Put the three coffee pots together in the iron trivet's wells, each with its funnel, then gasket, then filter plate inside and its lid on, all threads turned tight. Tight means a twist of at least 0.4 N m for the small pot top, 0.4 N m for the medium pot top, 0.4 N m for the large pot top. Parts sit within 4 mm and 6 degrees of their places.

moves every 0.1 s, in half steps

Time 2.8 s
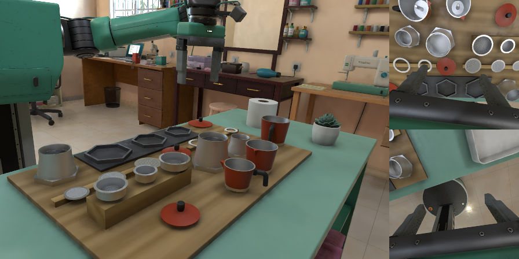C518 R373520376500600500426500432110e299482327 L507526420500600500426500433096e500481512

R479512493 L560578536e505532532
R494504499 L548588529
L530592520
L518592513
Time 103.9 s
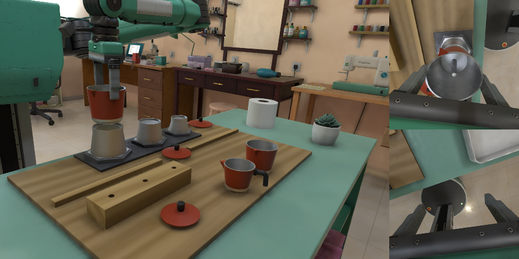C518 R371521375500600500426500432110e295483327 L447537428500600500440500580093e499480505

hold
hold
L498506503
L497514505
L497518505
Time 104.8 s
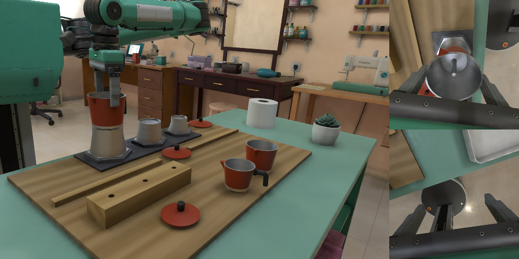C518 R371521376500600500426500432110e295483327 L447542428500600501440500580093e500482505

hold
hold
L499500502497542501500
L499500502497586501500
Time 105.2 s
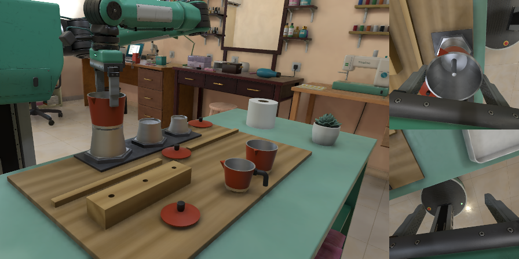C518 R371521375500600500426500432110e295483327 L447542428500600500449500586093e500483505

L500500500500604500500e504512498
L500500500500604500500
L499500502500604500500
L499500502497604501500e502514501
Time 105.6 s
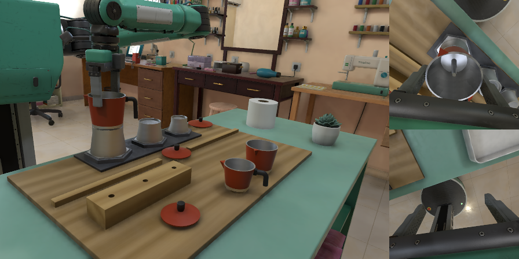C518 R371521375500600500426500432110e295483327 L447542428500600500524499597093e500486504

L499500502499606502500
L499500502500606500500
L499500502500604500500e504514500
L499500502499604502500
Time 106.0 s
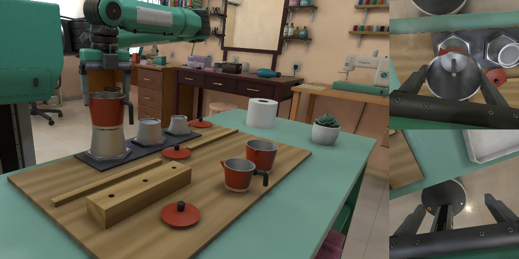C518 R371521375500600500426500432110e295483327 L447542428500600500585500553093e501488504

L499500502500606500500
L499500502500606500500e503512499
L499500502500604500500
L499500502500604500500
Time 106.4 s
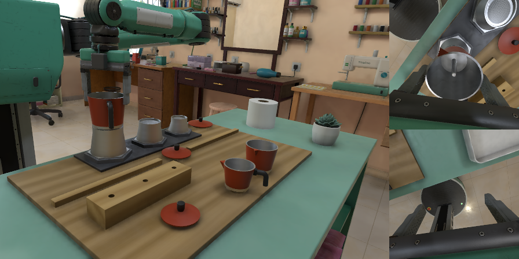C518 R371521376500600500426500432110e295483327 L447542428500600500597500478093e501491504

L499500502500604500500e503514499
L499500502500604500500
L499500502500606500500e501508498
L499500502500606500500
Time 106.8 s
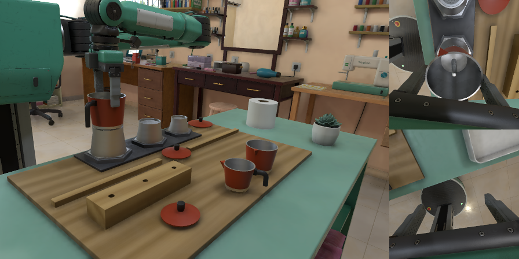C518 R371521375500600500426500432110e295483327 L447542428500600500554500416093e502493504

L499500502500604500500
L499500502500606500500
L499500502500606500500e500510496
L499500502500604500500
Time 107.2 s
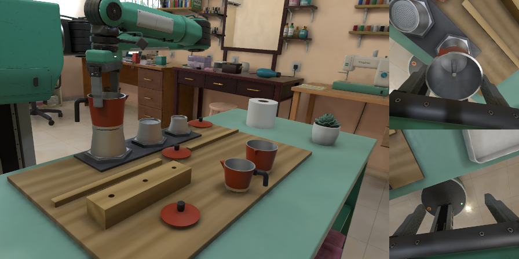C518 R371521375500600500426500432110e295483327 L447542428500600500479500402093e502496503

L499500502500604500500
L499500502500606500500e500510496
L499500502500606500500
L499500502500604500500
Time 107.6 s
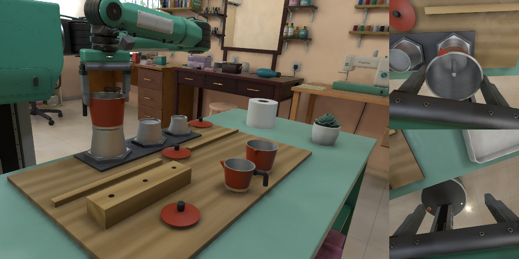C518 R371521376500600500426500432110e295483327 L447542428500600500416500445093e502498503

L499500502498604499500e499508497
L499500502498604499500
L499500502498604499500
L499500502500598500500
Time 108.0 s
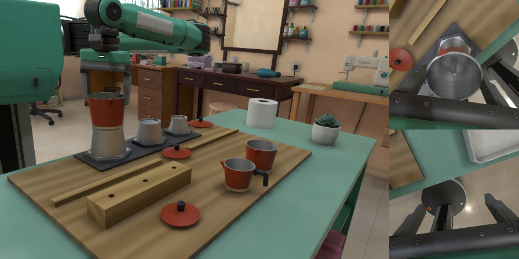C518 R371521375500600500426500432110e295484327 L447542428500600500402500519093e502500502

L499500502500562500500
L499500502500524500500
hold
hold
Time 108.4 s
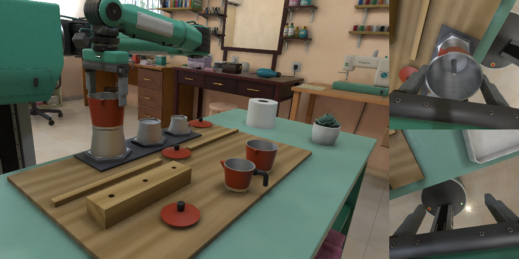C518 R371521376500600500426500432110e295484327 L447542428500600500411500546093e502501502

L499500502500500500512
hold
hold
hold
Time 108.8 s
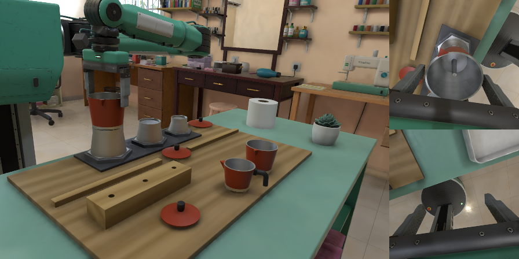C518 R371521375500600500426500432110e295484327 L447542428500600500411500546105e502501502

L499494502500492500500
L499474502500454500500e501480503
L499458502500412500500e497464498
L497466501498392499500e497468501
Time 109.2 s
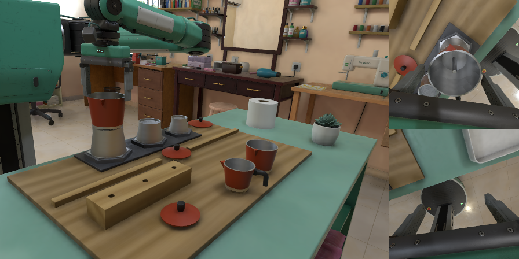C518 R371521376500600500426500432110e295483327 L447538428500600500401500514105e502497502

L497486501500390500500e499482502
L499498502500390500500e499488502
L501500503500390500500
L498498503500390500500
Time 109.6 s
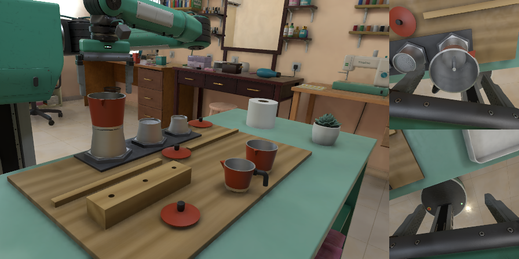C518 R371521375500600500426500432110e295483327 L447537428500600500421500438105e502493503

L499498502500390500500e500488504
L499498502500390500500
L499498502500390500500e498484503
L499498502500390500500
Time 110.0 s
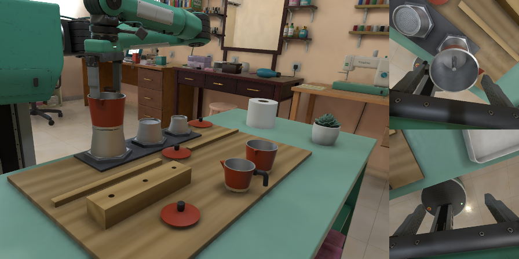C518 R371521375500600500426500432110e295483327 L447536428500600500491500400105e501490503

L499498502500390500500
L497498501500390500500e500484504
L497498501500390500500
L499498502500390500500
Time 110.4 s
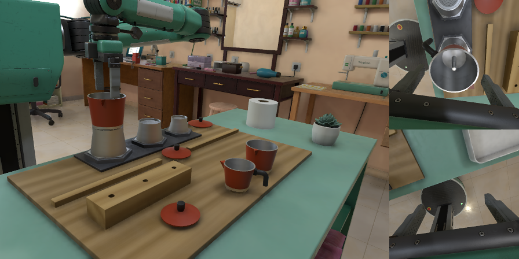C518 R371521376500600500426500432110e295483327 L447536428500600500566500425105e501487504

L499500502500390500500e498486503
L499498502500390500500
L499498502500390500500
L499498502500390500500e496484502
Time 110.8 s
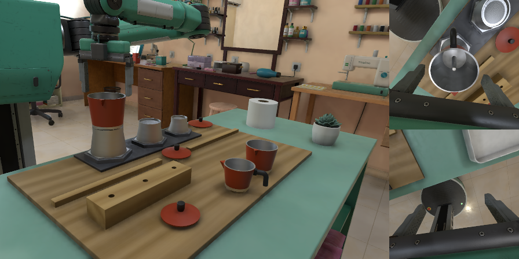C518 R371521376500600500426500432110e295483327 L447536428500600500600500496105e500484505

L499500502500390500500
L499498502500390500500
L498498503500390500500e495482502
L499498502501388498500
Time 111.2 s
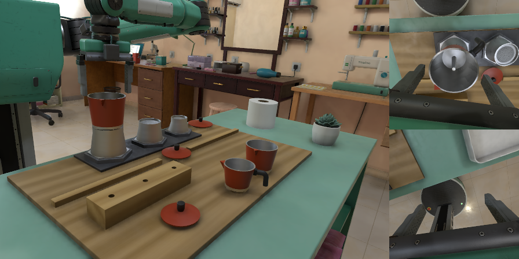C518 R371521375500600500426500432110e295483327 L447536428499600500571501570105e499480506

L497498501501390498500
L497498501500390500500
L499498502500390500500e495482502
L499498502500390500500
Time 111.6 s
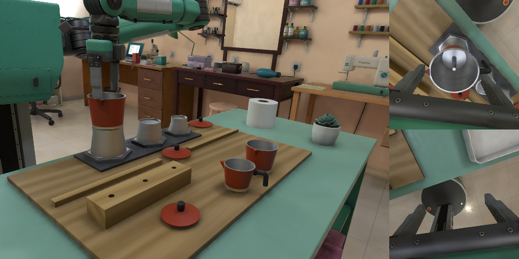C518 R371521375500600500426500432110e295483327 L447536428500600500498500600105e498477506

L499502502500394500500
L499518502500418500500
L499534502500446500500e501502494
L499528502500472500500
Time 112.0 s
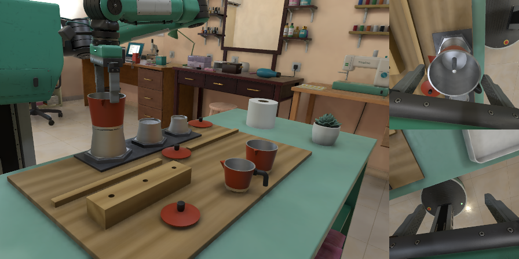C518 R371521376500600500426500432110e295483327 L447540428500600500441500581105e498475506

L499514502500490500478
hold
hold
hold
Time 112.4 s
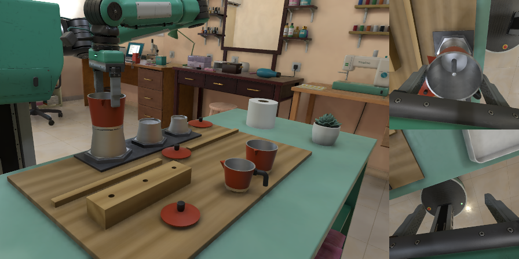C518 R371521376500600500426500432110e295483327 L447542428500600500437500578093e498476506

hold
hold
L499500502500544500500
L499500502500588500500
L499500502500604500500e505516498
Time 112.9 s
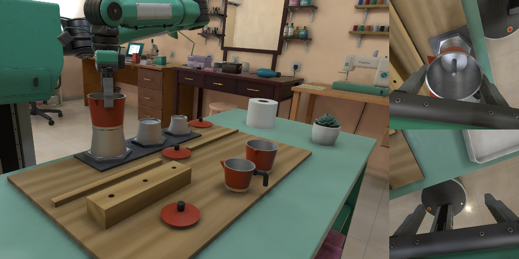C518 R371521375500600500426500432110e295483327 L447542428500600500473500596093e499478505

L499500502500606500500
L499500502500606500500
L499500502500606500500e504514498
L499500502500604500500
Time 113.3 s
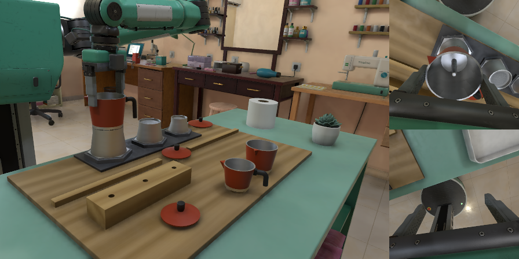C518 R371521375500600500426500432110e295483327 L447542428500600500549500587093e499480505

L499500502500604500500
L499500502500606500500
L498500503500606500500e504514500
L498500503500606500500
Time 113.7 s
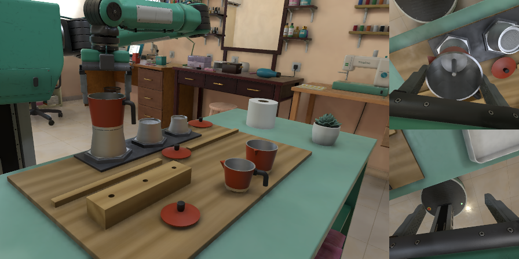C518 R371521375500600500426500432110e295483327 L447542428500600500596500528093e500484505

L499500502500604500500
L499500502500604500500e504512500
L498500503500606500500
L499500502500606500500
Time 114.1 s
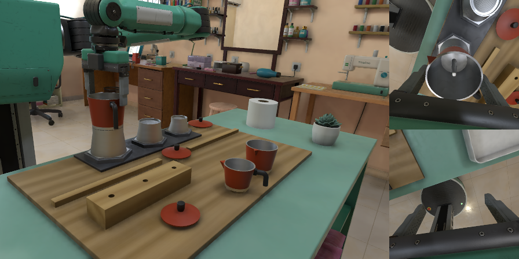C518 R371521375500600500426500432110e295483327 L447542428500600500588500452093e501486504

L499500502500604500500e503512499
L499500502499606502500
L501500503499606502500
L499500502500604500500e503510499
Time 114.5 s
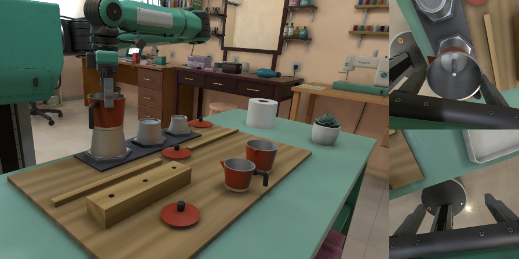C518 R371521375500600500426500432110e295483327 L447542428500600500529500404093e501489504

L499500502500604500500
L499500502500606500500
L499500502500606500500
L499500502500604500500e503512499
